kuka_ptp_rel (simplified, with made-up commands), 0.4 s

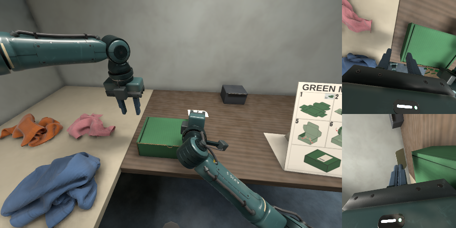R joints 29 12 -48 113 -38 -82 145, 549 -99 129, 96 -23 -18, -18 3 -98, 0. L joints 114 28 -112 82 110 -79 43, 541 143 161, 9 -2 -100, -10 -100 1, 40. Torso joints 310. Base. Head 0 36. Camera 117 0 454, 81 0 -59, 0 -100 0

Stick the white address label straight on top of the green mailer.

R: PTP_REL {A1 -2.05, A2 -9.15, A3 -9.24, A4 -0.43, A5 -10.30, A6 -8.15, A7 0.22}
R: GRIP(0.0)
